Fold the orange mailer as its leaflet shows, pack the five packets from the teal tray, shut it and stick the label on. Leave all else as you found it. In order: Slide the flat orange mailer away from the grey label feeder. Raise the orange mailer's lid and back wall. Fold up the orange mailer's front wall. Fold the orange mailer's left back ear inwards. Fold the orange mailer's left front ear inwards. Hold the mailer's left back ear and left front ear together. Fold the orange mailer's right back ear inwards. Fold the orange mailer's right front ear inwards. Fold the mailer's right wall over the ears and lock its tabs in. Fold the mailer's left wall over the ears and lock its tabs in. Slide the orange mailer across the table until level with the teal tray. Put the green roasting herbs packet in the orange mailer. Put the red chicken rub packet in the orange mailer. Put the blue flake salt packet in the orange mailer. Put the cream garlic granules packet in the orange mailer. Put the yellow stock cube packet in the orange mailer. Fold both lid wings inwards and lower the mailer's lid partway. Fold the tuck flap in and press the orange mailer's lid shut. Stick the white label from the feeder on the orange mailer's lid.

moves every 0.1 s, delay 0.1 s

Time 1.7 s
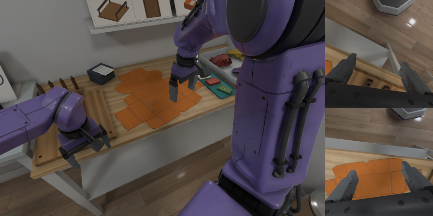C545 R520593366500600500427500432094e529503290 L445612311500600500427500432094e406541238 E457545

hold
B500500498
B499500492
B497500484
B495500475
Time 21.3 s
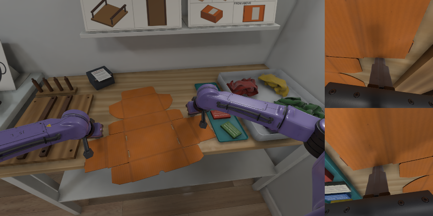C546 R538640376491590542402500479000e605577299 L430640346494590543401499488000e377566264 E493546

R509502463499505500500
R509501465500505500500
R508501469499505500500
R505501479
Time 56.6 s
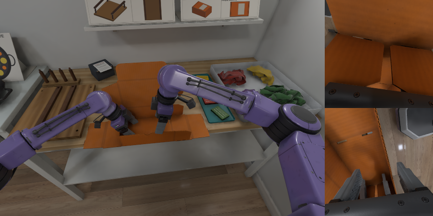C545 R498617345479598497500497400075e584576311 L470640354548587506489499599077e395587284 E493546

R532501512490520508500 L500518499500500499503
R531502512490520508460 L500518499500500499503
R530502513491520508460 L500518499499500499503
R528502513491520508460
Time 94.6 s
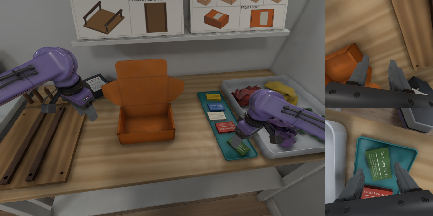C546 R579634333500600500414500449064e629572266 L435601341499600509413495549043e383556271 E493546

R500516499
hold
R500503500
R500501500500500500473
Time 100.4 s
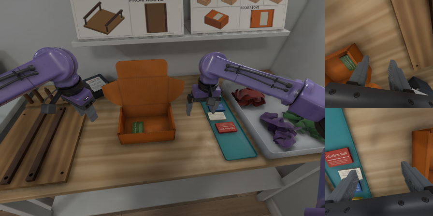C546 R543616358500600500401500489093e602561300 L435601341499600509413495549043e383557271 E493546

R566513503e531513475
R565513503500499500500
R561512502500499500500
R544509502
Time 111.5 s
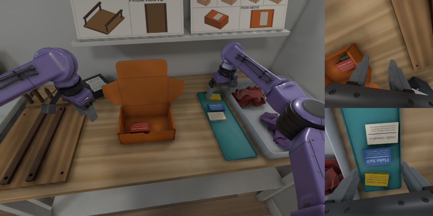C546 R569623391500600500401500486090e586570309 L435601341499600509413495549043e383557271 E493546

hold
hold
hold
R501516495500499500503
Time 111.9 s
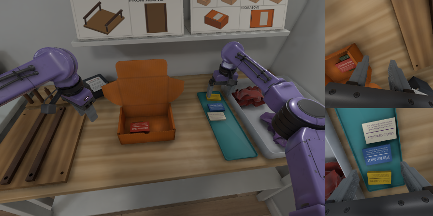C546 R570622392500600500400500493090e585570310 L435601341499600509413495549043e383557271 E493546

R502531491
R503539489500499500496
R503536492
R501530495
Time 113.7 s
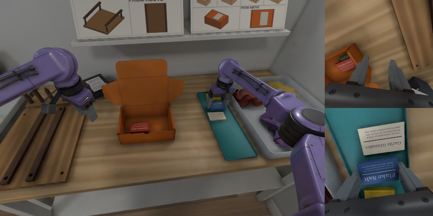C546 R569635388500600500401500489077e591575307 L435602341499600509413495549043e383557270 E493546

R475481479500478500500
R474487479499477500500
R474489479499477500500e508500496
R473489478499476500500e505500497
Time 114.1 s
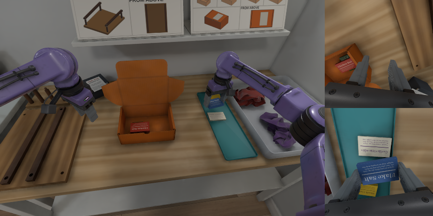C546 R562626382500600501406501467077e596572305 L435602341499600509413495549043e383557271 E493546

R473489478500476500500
R473489478500477500500
R473489478500477500500
R473489479499477500500
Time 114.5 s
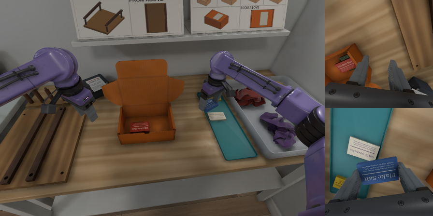C546 R553623375500600501419501442077e598571304 L435601341499600509413495549043e383557271 E493546

R473489479499477500500
R473489479499477500500e497500502
R471489479500477500500
R469490480500476500500
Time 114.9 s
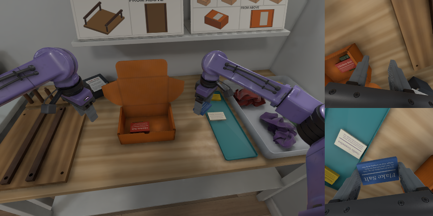C546 R544619368500600501437500422077e598570304 L435601341499600509413495549043e383557271 E493546

R466491481500477500500
R463491483500477500500
R458493485500477500500e480501510
R453494487500477500500e472501513
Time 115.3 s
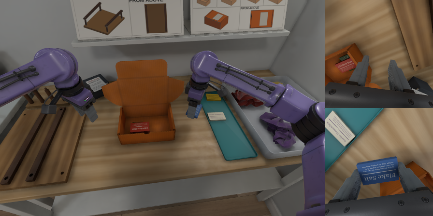C546 R532616361500600501461501408077e595569305 L435602341499600509413495549043e383557271 E493546

R446496490499477500500e465502514
R441498493499478500500e455502516
R436502495500478501500e450504515
R437509497501480501500e450509512
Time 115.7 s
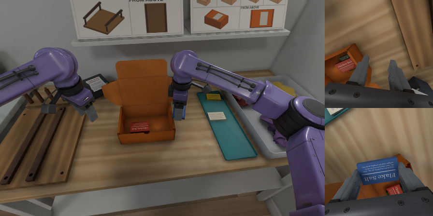C546 R515614358500600500487500401077e583569310 L434601341499600509413495549043e383557271 E493546

R450526498501484501500e459516508
R466543499501489500500e473525503
R483556499e486533500
R493557500
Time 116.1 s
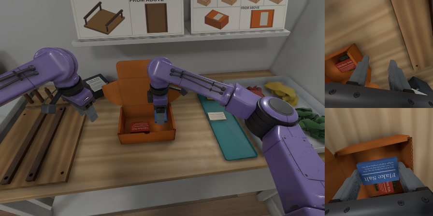C546 R497621357500600500508500400077e569573314 L435601341499600509413495549043e383557271 E493546

R499548500
R501535500500500501514
R501520500500500501509
hold
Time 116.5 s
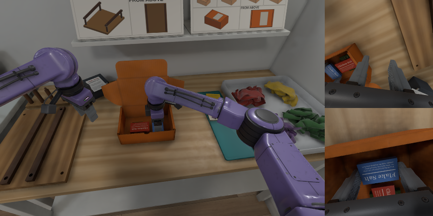C546 R495638357500600500510500401091e567583313 L435601341499600509413495549043e383557271 E493546

hold
R501497500
R500477500e502489501
R501455500e501478503
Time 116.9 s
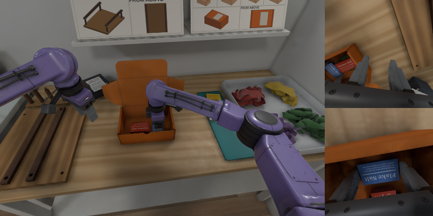C546 R495640357499600500510500401086e567584313 L435601341499600509413495549043e383557271 E493546

R503439501e501471503
R509436500500500499490e506467502
R526449500e520474498
R545466501500501500500e538483494
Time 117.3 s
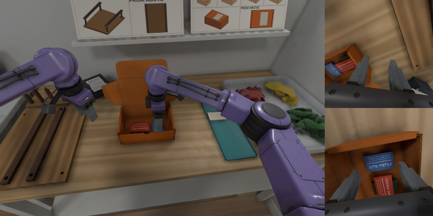C546 R497621357500600500510500401076e570573313 L435602341499600509413495549043e383557271 E493546

R561483503e551494489
R568493504e553500486
R569500505e549504484
R568504508499501499500e545505482
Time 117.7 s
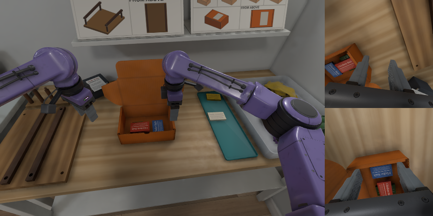C546 R516614358499600501509501400076e587572309 L434601341499600509413495549043e383557271 E493546

R567507513e539507481
R566510518e532509483
R565513523500501499500
R563515526500502500500
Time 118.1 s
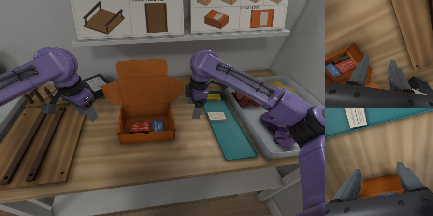C546 R536616361499600500509500400076e597574304 L435601341499600509413495549043e383557271 E493546

R561516528500502500500
R557516527e509508494
R540511519500501499500e505509495
Re501506499
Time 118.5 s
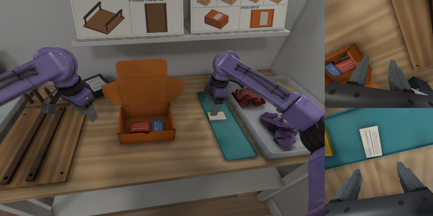C546 R557621371499600500507500400076e603576301 L435601341499600509413495549043e383557271 E493546

R507502503
hold
hold
hold
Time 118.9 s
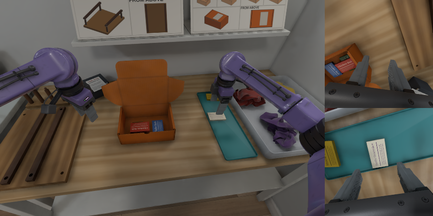C546 R562623373500600500506500400076e603578300 L435602341499600509413495549043e383557271 E493546

R505515501500500500486
R510530501
R511538500
R509536500
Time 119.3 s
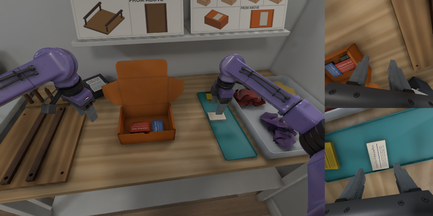C546 R564627373500600500506500400062e604579300 L435601341499600509413495549043e383557271 E493546

R505530500501500500500
R502525500e501512497
R501516499
R500508500
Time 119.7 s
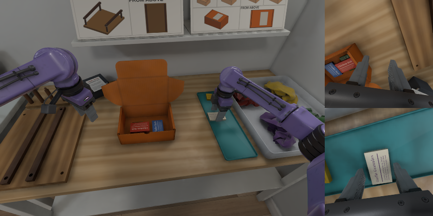C546 R566638373500600500506500400062e604583299 L435601341499600509413495549043e383557271 E493546

hold
R500500500500500500473
hold
hold
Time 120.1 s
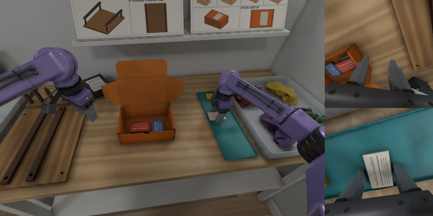C546 R566640373500600500506500400062e604584298 L434601341499600509413495549043e383557271 E493546

hold
hold
hold
R495479498
R488460495
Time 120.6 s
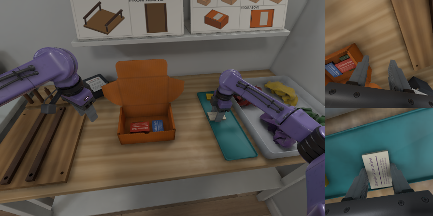C546 R566640373500600500506500400047e604584298 L435601341499600509413495549043e383557271 E493546

R474453488e499483503
R460461481e495487505
R450469477499499500500
R445473476
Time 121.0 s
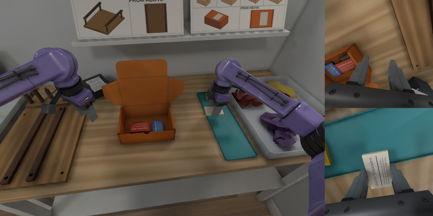C546 R557626369500600501506501400047e604579299 L435601341499600509413495549043e383557271 E493546

R443476476499498500500
R442478477e479487514
R440481480e471490517
R438485484e466492519
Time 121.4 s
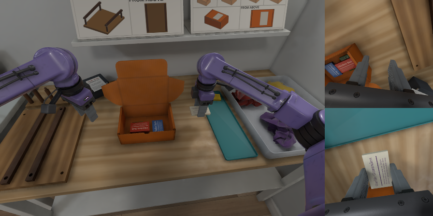C546 R538617361500600501508501400047e599574303 L434601341499600509413495549043e383556271 E493546

R436489489500499501500e461493518
R435494492e455494518
R434498495e450495517
R436504496500499500500e448498514
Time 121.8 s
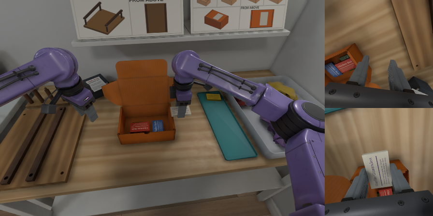C546 R516614358500600500509500400047e586572309 L435601341499600509413495549043e383557271 E493546

R446520497e457507510
R459536498e467518505
R476549500e482528501
R490553501501500501500e493529499
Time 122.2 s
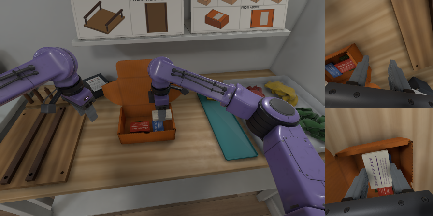C546 R497623357501600500509500400047e569575313 L435601341499600509413495549043e383557271 E493546

R498546500e499526498
R501534500501500501514
R501520500501500500512
hold
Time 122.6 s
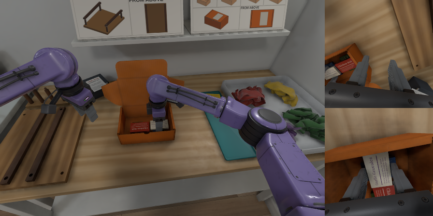C546 R497636357500600500509500400060e568582313 L435602341499600509413495549043e383557271 E493546

R500503500500500500500
R500497500
R500477500
R502455500500500500524e502478502
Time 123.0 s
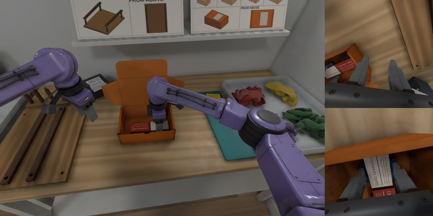C546 R497637357500600500509500400059e568583313 L435602341499600509413495549043e383557271 E493546

R508440500501503501500e508470502
R517440500502507501500e517470500
R531456501503513502500e532477495
R543475502503518503500e542486491
